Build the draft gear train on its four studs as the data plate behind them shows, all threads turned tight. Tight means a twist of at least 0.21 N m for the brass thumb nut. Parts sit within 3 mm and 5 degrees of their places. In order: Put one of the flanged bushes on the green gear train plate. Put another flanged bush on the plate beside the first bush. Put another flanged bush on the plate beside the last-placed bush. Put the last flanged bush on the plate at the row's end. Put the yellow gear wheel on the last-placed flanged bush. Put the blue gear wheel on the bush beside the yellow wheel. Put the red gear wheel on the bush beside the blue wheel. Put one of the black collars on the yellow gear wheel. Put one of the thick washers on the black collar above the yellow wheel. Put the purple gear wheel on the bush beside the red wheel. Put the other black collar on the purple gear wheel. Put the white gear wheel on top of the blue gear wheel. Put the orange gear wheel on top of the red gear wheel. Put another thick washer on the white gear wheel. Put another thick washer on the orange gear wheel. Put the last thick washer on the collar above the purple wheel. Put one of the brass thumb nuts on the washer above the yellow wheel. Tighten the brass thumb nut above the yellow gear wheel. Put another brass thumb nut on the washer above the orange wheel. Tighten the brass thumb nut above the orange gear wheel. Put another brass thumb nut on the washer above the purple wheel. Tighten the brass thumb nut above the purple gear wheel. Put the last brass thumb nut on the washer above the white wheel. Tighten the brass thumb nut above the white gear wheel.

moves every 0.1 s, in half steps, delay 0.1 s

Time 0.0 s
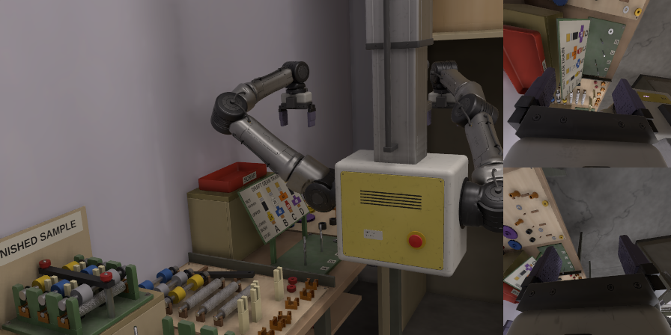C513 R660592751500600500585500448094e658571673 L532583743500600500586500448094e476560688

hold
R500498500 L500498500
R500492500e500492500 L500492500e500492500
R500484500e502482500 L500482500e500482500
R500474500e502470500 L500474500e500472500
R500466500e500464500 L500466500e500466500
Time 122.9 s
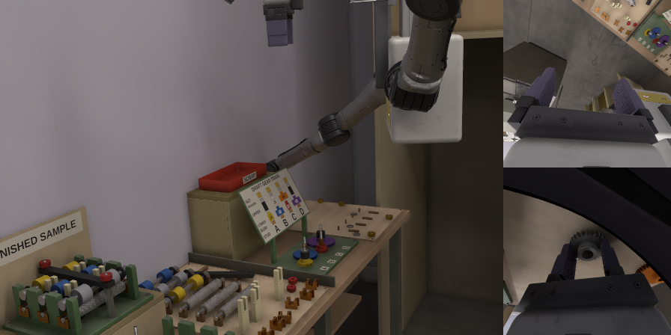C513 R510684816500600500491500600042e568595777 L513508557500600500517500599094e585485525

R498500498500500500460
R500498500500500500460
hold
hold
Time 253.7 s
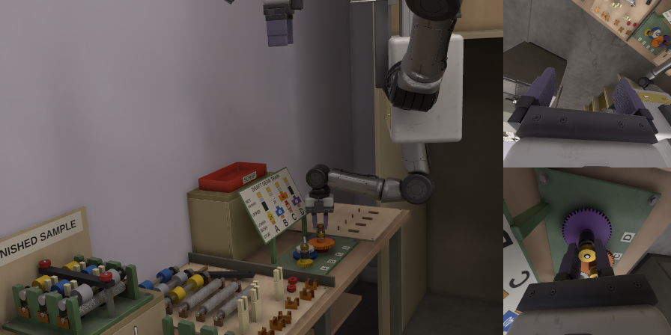C513 R546671726500600500598500482029e623632698 L513508557500600500517500599094e585485525

hold
hold
R500500500500484500500
R498502500500442500500
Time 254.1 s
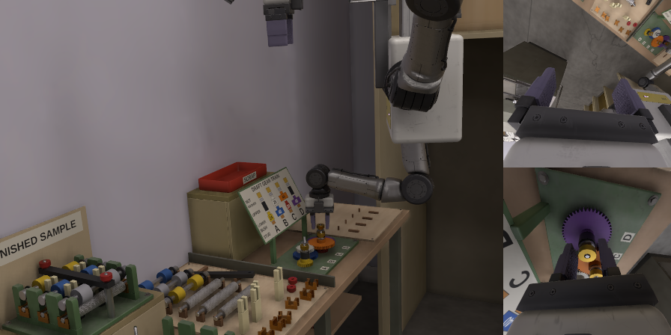C513 R546671726500600500599500486036e623632698 L513508557500600500517500599094e585485525

R498502500500402500500
R500502502500386500500
R500500500500386500500e516500613
R500500498500386500500
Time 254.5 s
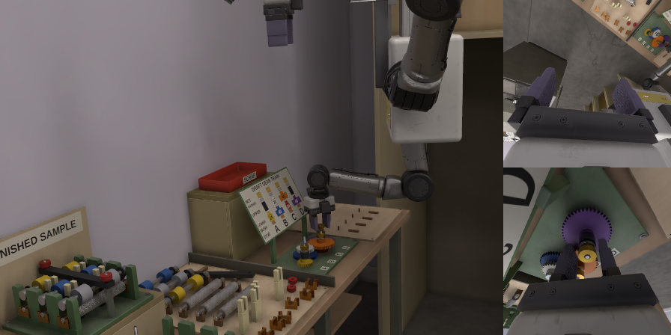C513 R546671726500600500583500556036e627633718 L513508557500600500517500598094e585485525

R498500500500386500500
R498500500498384500500
R498500500498386500500
R500498500500386500500
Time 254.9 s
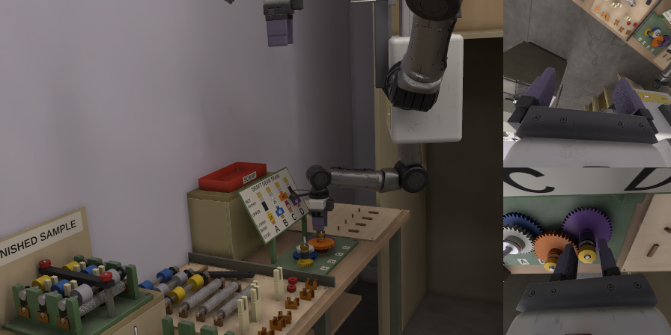C513 R546671726500600500516500599036e626630740 L513508557500600500517500599094e585485525

R500500500500384500500
R500500500498384500500
R500500500498386500500
R500498500500386500500
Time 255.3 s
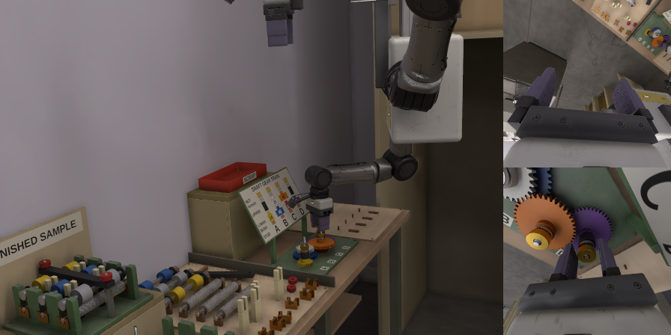C513 R546671726500600500438500579036e621623759 L513508557500600500517500599094e585485525

R500500498500386500500
R498500500500384500500
R500500500500386500500e464466551
R500498500500384500500
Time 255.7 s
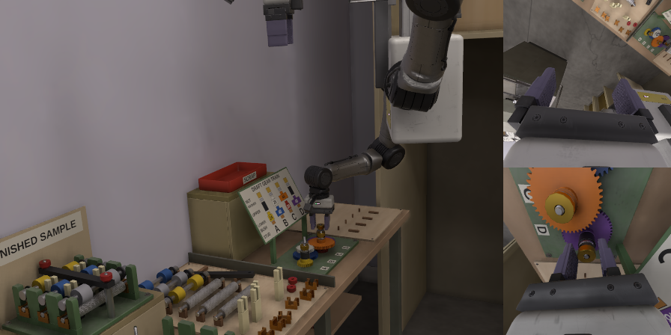C513 R546671726500600500400500509036e613615772 L513508557500600500517500599094e585485525

R500500500500392498500
R498500502500408500500
R500500500500434500500
R502500498498466500500
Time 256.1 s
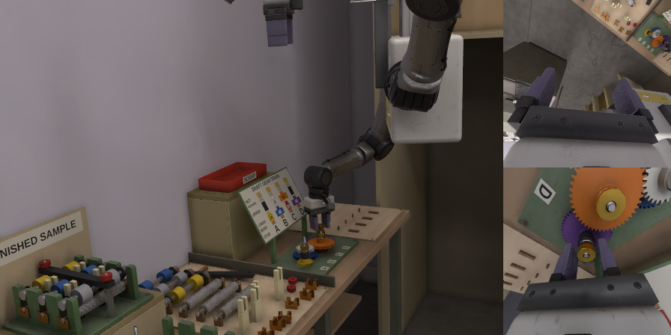C513 R546671726500600500415500447036e606610779 L513508557500600500517500598094e585485525

hold
hold
R500500500500500500464
hold
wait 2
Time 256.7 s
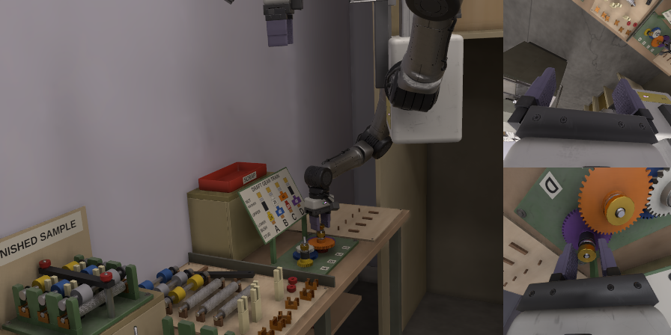C513 R546671726500600500418500443036e606609779 L513508557500600500517500599094e585485525

hold
hold
hold
hold
hold
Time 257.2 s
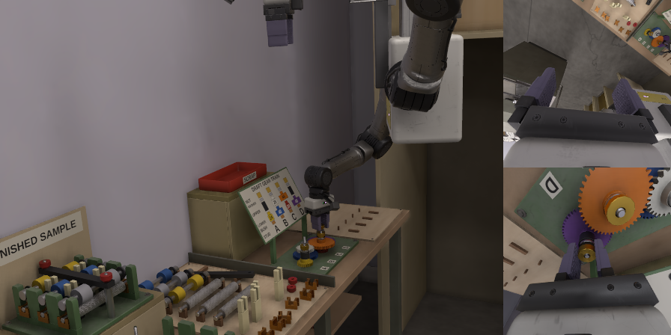C513 R546671726500600500418500443025e606609779 L513508557500600500517500599094e585485525

hold
R500500500500518500500
R498500500500560500500e523520478
R498500500500596500500
R498500500500612500500
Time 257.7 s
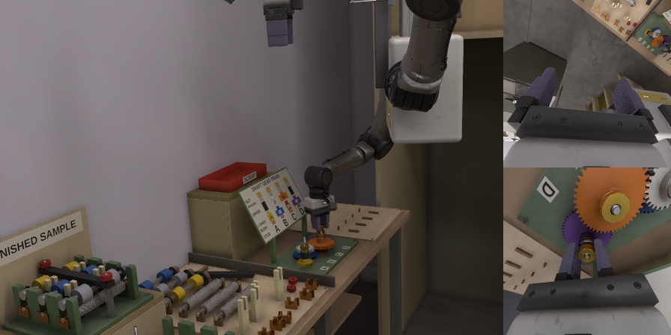C513 R546671726500600500406500466025e610612776 L513508557500600500517500598094e585485525

R498500500500616500500
R498500500500616500500
R498500500500616500500e540540438
R498500500500616500500
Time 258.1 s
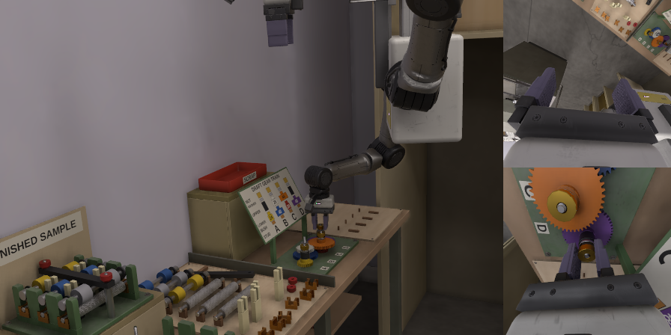C513 R546671726500600500411500545025e618620765 L513508557500600500517500599094e585485525

R498500500500616500500
R498500500500616500500
R498500500500614500500
R498500500500616500500
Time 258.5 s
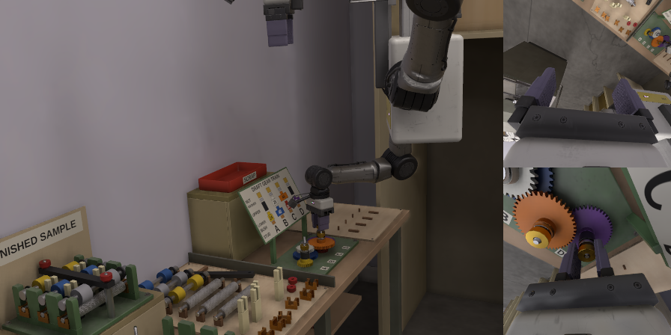C513 R546671726500600500472500596025e624627750 L513508557500600500517500599094e585485525

R498500500500616500500
R498500500500616500500
R498500500500616500500
R498500500500614500500
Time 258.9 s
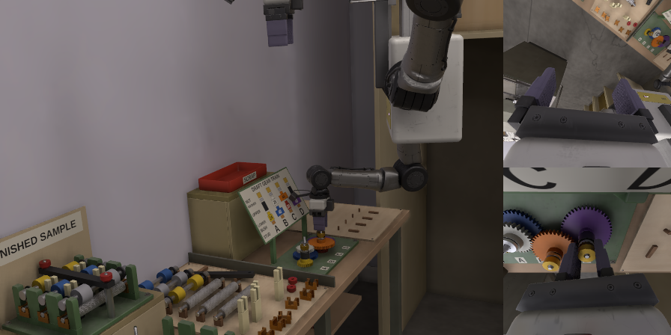C513 R546671726500600500551500586025e628632729 L513508557500600500517500599094e585485525

R498500500500614500500
R498500500500616500500
R498500502500610500500
R498500502500592500500
